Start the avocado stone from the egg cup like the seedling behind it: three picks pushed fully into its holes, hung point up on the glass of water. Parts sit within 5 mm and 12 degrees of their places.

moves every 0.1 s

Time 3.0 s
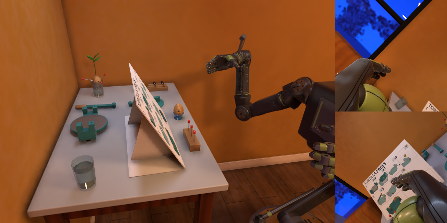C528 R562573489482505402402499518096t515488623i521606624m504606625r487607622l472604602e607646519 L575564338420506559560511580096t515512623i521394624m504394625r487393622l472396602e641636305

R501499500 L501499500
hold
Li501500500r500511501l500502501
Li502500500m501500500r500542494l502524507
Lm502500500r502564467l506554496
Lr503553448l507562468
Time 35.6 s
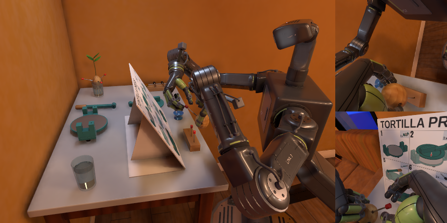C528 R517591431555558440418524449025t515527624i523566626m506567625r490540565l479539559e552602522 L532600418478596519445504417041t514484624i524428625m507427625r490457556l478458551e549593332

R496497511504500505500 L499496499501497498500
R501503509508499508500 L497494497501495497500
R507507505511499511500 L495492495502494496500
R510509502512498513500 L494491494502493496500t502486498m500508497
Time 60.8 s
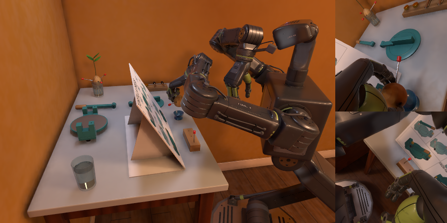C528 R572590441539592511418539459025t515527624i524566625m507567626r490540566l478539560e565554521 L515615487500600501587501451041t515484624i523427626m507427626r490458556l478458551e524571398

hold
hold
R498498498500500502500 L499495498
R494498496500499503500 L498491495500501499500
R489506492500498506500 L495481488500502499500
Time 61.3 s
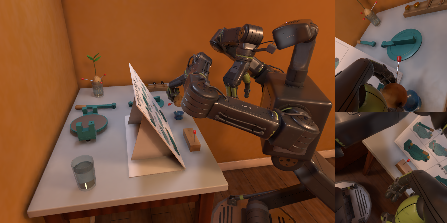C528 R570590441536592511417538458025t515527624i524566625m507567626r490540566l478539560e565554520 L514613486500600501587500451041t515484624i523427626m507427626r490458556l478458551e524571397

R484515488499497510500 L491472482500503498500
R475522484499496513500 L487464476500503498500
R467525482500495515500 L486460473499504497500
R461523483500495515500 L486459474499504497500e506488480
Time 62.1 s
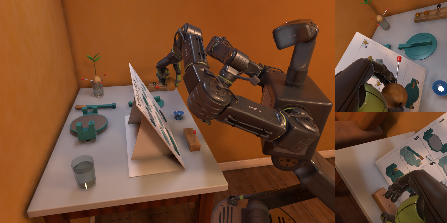C528 R538606428500599514415507447025t515527624i524566625m507567626r490540566l478539560e558560512 L503584467507600500581494442041t515484624i523427626m507427626r490458556l478458551e528563382

R465506493500497508500 L493478487500502499500
R475505496500499506500e499501497 L497486492
R486504499e502496498 L499491496
R495501500e502496500 L501496499499500500500
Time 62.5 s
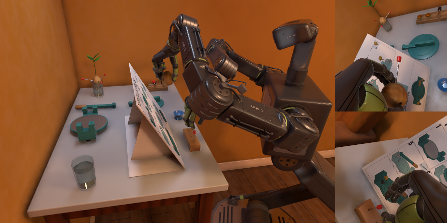C528 R527609426491599515417501445025t515527624i524566625m507567626r490540566l478539560e558561510 L501578462509600500580493441041t515484624i523427626m507427626r490458556l478458551e529562381

R499499501499500501500
R501499501
hold
L501499501
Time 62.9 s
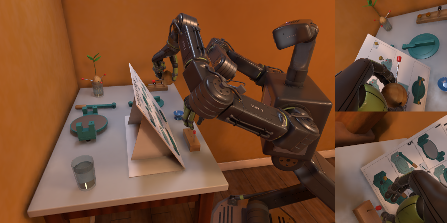C528 R526609426490599514417500445025t515527624i524566625m507567626r490540566l478539560e558561510 L501578462509600499580492441041t515484624i523427626m507427626r490458556l478458551e529562381

hold
R501501501
R501503501
R501507502
R501510502
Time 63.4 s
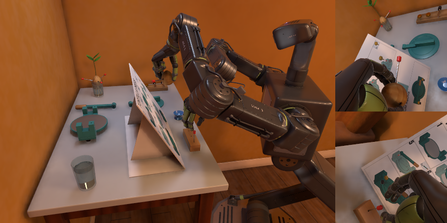C528 R526611426490599514417500445025t515527624i524566625m507567626r490540566l478539560e557562510 L501578462509600499580492441041t515484624i523427626m507427626r490458556l478458551e529562381

R501511501
R502510501
R502508501
R501506501
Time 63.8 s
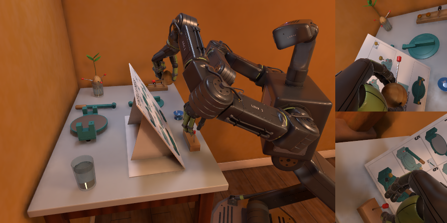C528 R526615427491599514417500445025t515527624i524566625m507567626r490540566l478539560e557564511 L501578462509600499580492441041t515484624i523427626m507427626r490458556l478458551e529562381

R501504500
hold
hold
Rt500505500i500496500m500494499
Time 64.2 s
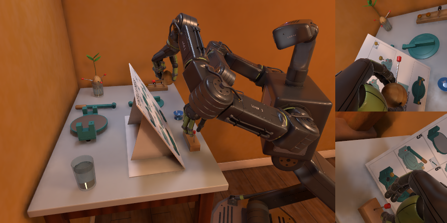C528 R526617427490599514417500445025t515527624i524566625m507567626r490540566l478539560e556565510 L501578462509600499580492441041t515484624i523427626m507427626r490458556l478458551e529562381

hold
Ri500495500m500494500
Rt500504500i500495500m500495500
Rt500504500i500495500m500495500
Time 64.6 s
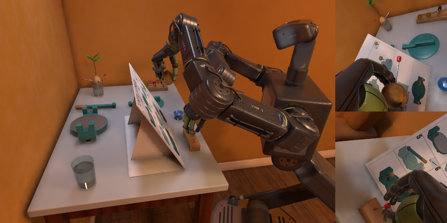C528 R526617427490599514417500445012t515532624i524560625m507559625r490540566l478539560e556565510 L501578462509600499580492441041t515484624i523427626m507427626r490458556l478458551e529562381

Rt500504500i500495500m500495500
Rt500504500i500495500m500495500
Rt500504500i500495500m500495500
Rt500504500i500495500m500495500
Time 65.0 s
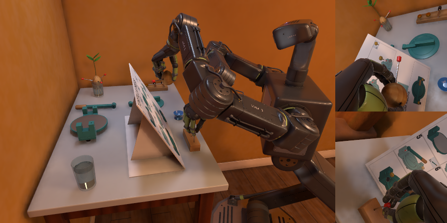C528 R526617427490599514417500445004t515536625i524555626m507554626r490540566l478539560e556565510 L501578462509600499580492441041t515484624i523427626m507427626r490458556l478458551e529562381

Rt500502499i500499499m499499499
Rt501507497i499498498m499498498r500500499l501501499
Rt501510496i499497498m499497497r500500497l501500497
Rt501509497
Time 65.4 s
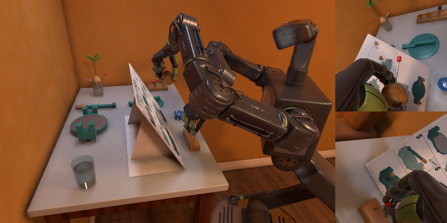C528 R526617427490599514417500445001t515538623i524555625m506553624r490540564l479539558e556564510 L501578462509600499580492441041t515484624i523427626m507427626r490458556l478458551e529562381

R501495501t501505499m500498499r500500497l501500497
R501491501t501503500m500499500r500500497l501500497
R501488501
R501487501t500504499r500500497l500501498
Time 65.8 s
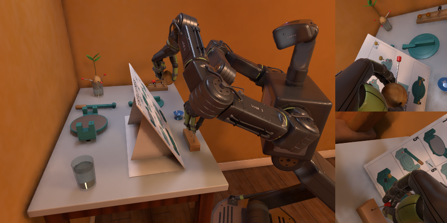C528 R526613427490599514417500445001t515537624i524555625m506553625r490540561l479539555e557563511 L501578462509600499580492441041t515484624i523427626m507427626r490458556l478458551e529562381

R501485501t500505499m500498500r500501498
R501484501501500500500
R501485501
R502488500
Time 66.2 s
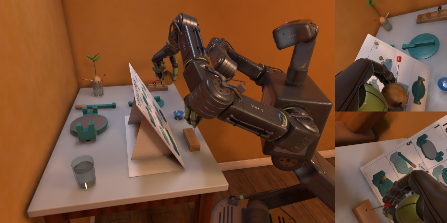C528 R526607427490598515417500445001t514537624i524555625m506552625r490541559l479540554e558561510 L501578462509600499580492441041t515484624i523427626m507427626r490458556l478458551e529562381

R501493501
R501497501
Rt501506498i499495499m500498499r500501499l500501499
hold
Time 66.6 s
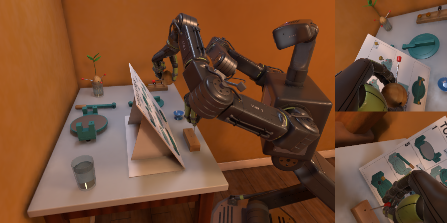C528 R526606427491598515417500445001t515538624i524555626m506552625r490541559l479541553e558560510 L501578462509600499580492441041t515484624i523427626m507427626r490458556l478458551e529562381

R502498500t501507498m500497499
R501494500500499502500i498494498 L501498500
R500490501501499504500 L500497498
R498486502502499507500i498495498 L499495495500501500500
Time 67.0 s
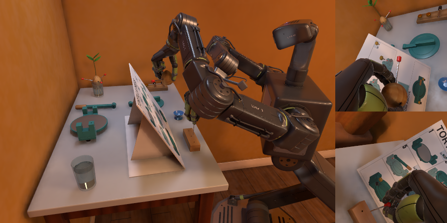C528 R525604427487598516417498444000t514537624i524554626m506552625r490542558l479541553e559559510 L500577462509600499580492441041t515484624i523427626m507427626r490458556l478458551e529562381

R497483501503498510500 L498494492500501499500
R497480501505497513500 L496493490500501499500
R497478501506496516500e514478496 L495492489501502499500
R497478501506496517500e518473495 L495491488500502499500
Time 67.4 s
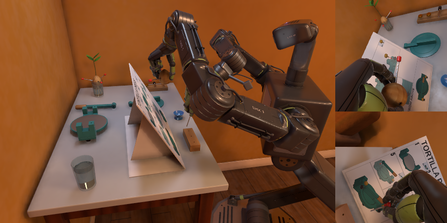C528 R522595427466591522422486439001t514537624i524554626m506552625r490542558l479541553e563552509 L498575457510599500578492438041t515484624i523427626m507427626r490458556l478458551e529562379

R498478501506497516500e517477494 L495492488500502499500
R498477500507497516500 L495491488500502499500
R498477500507497517500 L495492488
R498476500507497517500 L495491488500501499500
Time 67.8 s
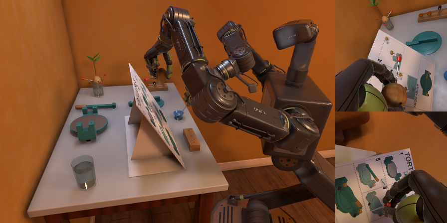C528 R520585427444578529430474434001t514537624i524554626m506552625r490542558l479541553e570543506 L495571451512599499577490437041t515484624i523427626m507427626r490458556l478458551e530562376

R499475500507497516500 L495492488500502499500
R499475500507497516500 L495491489500502499500
R499473499507497516500 L495491488500502499500
R499472499508497516500 L495491488500501499500
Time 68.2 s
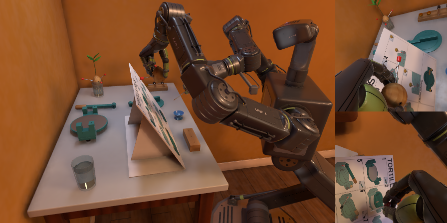C528 R519573427426559533440466427001t514537624i524554626m506552625r490542558l479541553e575538504 L493568446514599499575489435041t515484624i523427626m507427626r490458556l478458551e530562375

R499471499508498516500e507493496 L495492488500501499500
R499471500508498516500e506495497 L495492488500502499500
R499471500508498516500 L495492488500502499500
R498473501507498515500 L496492490500501499500
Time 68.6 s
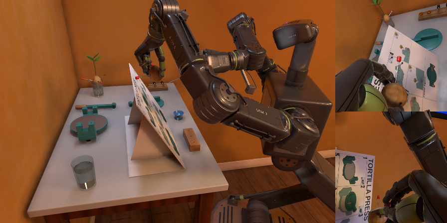C528 R517560426414535537451463421001t514537624i524554626m506552625r490542558l479541553e579535503 L490565440516599499573488433041t515484624i523427626m507427626r490458556l478458551e531561374

R498476500506498512500 L498493492500501499500
R496484502504499508500 L499495495
R495491503502500505500 L499497497
R496497502
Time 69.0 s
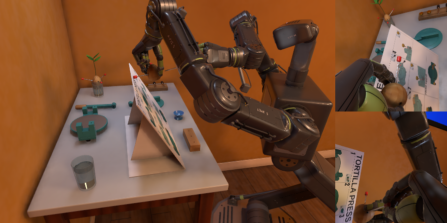C528 R515554427411524537456462419001t514537624i524554626m506552625r490542558l479541553e581533503 L489564438517599499572487432041t515484624i523427626m507427626r490458556l478458551e531561374

hold
R502499501
hold
hold
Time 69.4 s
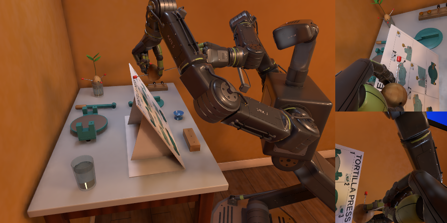C528 R515554427411524537456462419001t514537624i524554626m506552625r490542558l479541553e581533503 L489564438517599499572487432041t515484624i523427626m507427626r490458556l478458551e531561374

hold
hold
L502498502
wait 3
R500499502500499500500
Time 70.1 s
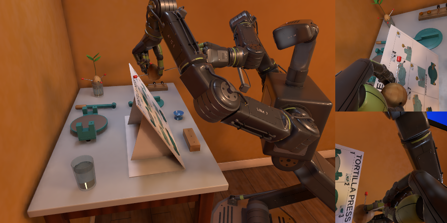C528 R515554427411524537456462419001t514537624i524554626m506552625r490542558l479541553e581533503 L489564438517599499573487432041t515484624i523427626m507427626r490458556l478458551e531561374

R499499504499498500500
R498499506498497499500
R497499506498497499500
R497499505
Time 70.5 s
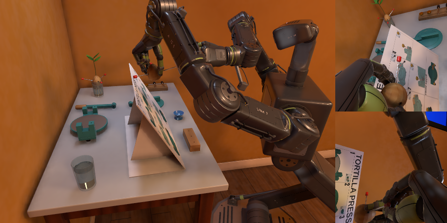C528 R513554428410526534458461418001t514537624i524554626m506552625r490542558l479541553e580534507 L489564438517599499573487432041t515484624i523427626m507427626r490458556l478458551e531561374

R497501503
hold
hold
hold
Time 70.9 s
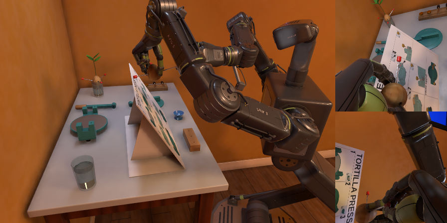C528 R512555429409526533458461418001t514537624i524554626m506552625r490542558l479541553e579535507 L489564438517599499573487432041t515484624i523427626m507427626r490458556l478458551e531561374

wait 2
R501499501
R500499502
R499499502
R498500502
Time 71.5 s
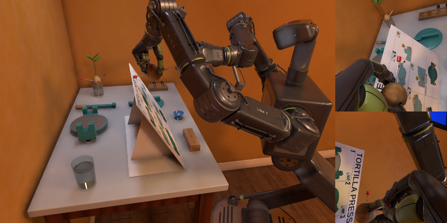C528 R511555429409526533458461418001t514537624i524554626m506552625r490542558l479541553e579535508 L489564438517599499573487432041t515484624i523427626m507427626r490458556l478458551e531561374

R498501502
R498500502
R499499502
Lt500486498i500507498m499507498r500499499
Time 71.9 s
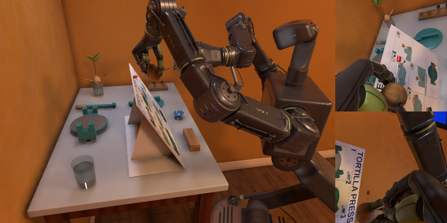C528 R510555430409526533458461418001t514537624i524554626m506552625r490542558l479541553e578535508 L489564438517599499573487432041t515484624i524427626m507427626r490458556l478458551e531561374

hold
hold
R500500502
R498501502
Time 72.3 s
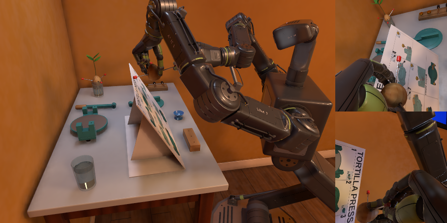C528 R510556430409526533458461418001t514537624i524554626m506552625r490542558l479541553e578536508 L489564438517599499573487432041t515484624i524428625m506427625r490457556l478458551e531561374

R496501503
R496501503
R496501503
R497501503
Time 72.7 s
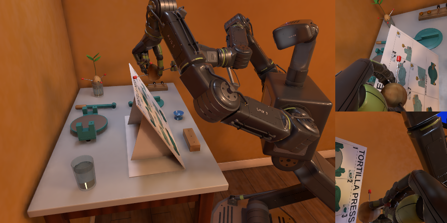C528 R507556431409526533459461418000t514537624i524554626m506552625r490542558l479541553e577536509 L489564438517599499573487432041t514483624i524428625m506427625r490457556l478458551e531561374

hold
Rt501508497i499494498m500498499
Rt501509497r499501499l500500499 Lt502487499
Rr499501498
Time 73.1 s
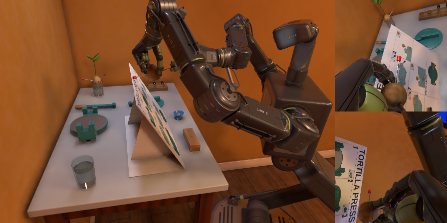C528 R507557431409526533459461418000t515538624i524554626m506552625r490542558l479541553e577537509 L489564438517599499573487432041t514483624i524427625m506426626r490457556l478458551e531561374

Rt500507498i499495498
Rt500502500i499498500m500499500r501500500
Rt500499500i500501500m500501500r501499501l500500501
Rt500497500i500504500m500503500
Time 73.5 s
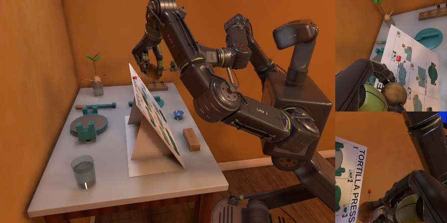C528 R507557431409526533459461418002t514536625i524555626m506552625r491542558l478541552e577537509 L489564438517599499573487432041t515483625i524427625m506426626r490457556l478458551e531561374

Rt500495500i500506500m500506500
Rt501486499i499513499m500517499r500498503l501498502
Rt501490500i499512500m500515500r500497503l501498503
Rt501494500i500508500m500510500r499499506l500499502
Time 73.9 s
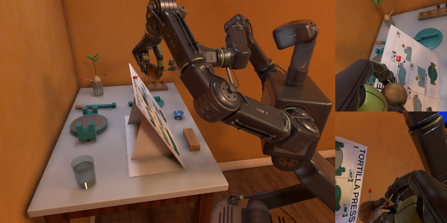C528 R507557431409526533458461418027t515525624i523567625m506568625r491539561l479539555e577537509 L489564438517599499572487432041t515483625i524427625m506426626r490457556l478458551e531561374

Rl500500502
Rl500500502
R502498500i500499500m500499500r500500502
R506497499r500500502l500500502
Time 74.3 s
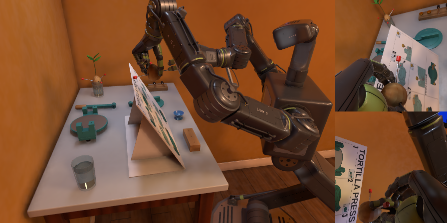C528 R507557431409526533458461418028t515525624i524568626m506568625r490540565l478539557e577537509 L489564438517599499573487432041t515483625i524427625m506426626r490457556l478458551e531561374

R511495497
R517492495l500500502 L501498500
R520490494 L500495498501500501500
R518491495l501500501 L493486491501498503500e505492498
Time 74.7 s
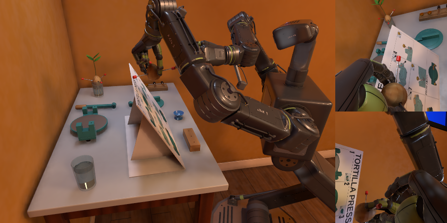C528 R514553429409526533459461418027t515525624i524567626m506568625r490540566l478539559e580534507 L488563437516599500573488432041t515483625i524427625m506426626r490457556l478458551e531561374

R514493497l501500501 L485478482502495504500
R509495499 L478477473502492506500
L472483467501490506500
R500499501 L469491463501489505500
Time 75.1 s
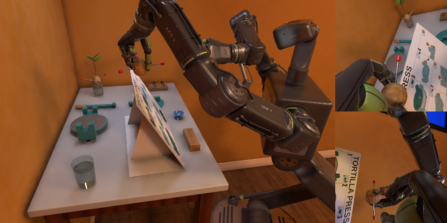C528 R516552428409526533459461418027t515525624i524567626m506568625r490540566l479539560e582533507 L477555425508600504581496442041t515483625i524427625m506427626r490457556l478458551e534557373

R499499501 L468499462501489505500
R499500501 L469508463500490505500
R499500501 L470515464500490504500
R498500502 L472520465499490503500e499511486
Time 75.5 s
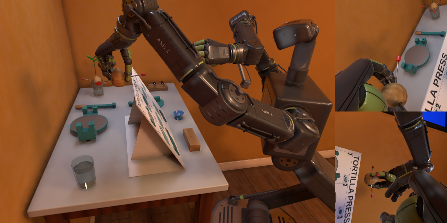C528 R515553428409526533458461418027t515525624i524567626m506568625r490540566l479539560e581533507 L462560408502600505589501455041t515483625i524427625m506427625r490457556l478458551e534559369

R498499502 L473524466499491502500e499512486
R499499502 L475527469499492502500e498514487
R499499502 L475531470499491501500e497516488
R498500502 L477533472498492501500
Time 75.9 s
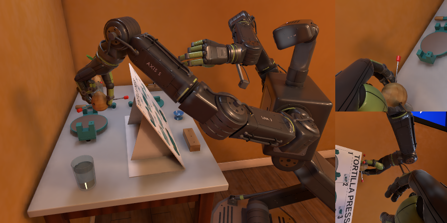C528 R514553428409526533458461418027t515525624i524567626m506568625r490540566l479539560e581534507 L452571396500600504594502466041t515483625i524427625m506427625r490457556l478458551e533565363

R498500502 L478534473498493501500
L480536475498493501500
R500499502500500499500 L481537476498493500500
R500499501 L485534481499494500500
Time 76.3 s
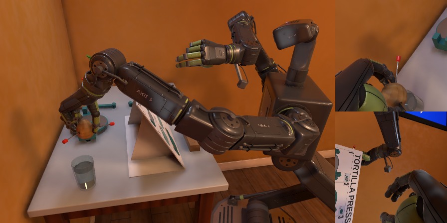C528 R513553429410527533458461418027t515525624i524567626m506568625r490540566l479539560e580534507 L442587384499600501597501476041t515483625i524427625m506427625r490457556l478458551e531573360

R500499501 L489529485499496500500t501487498i498508499m501507499
R500500501 L494520491499498501500
L497513496499498501500
L500505499
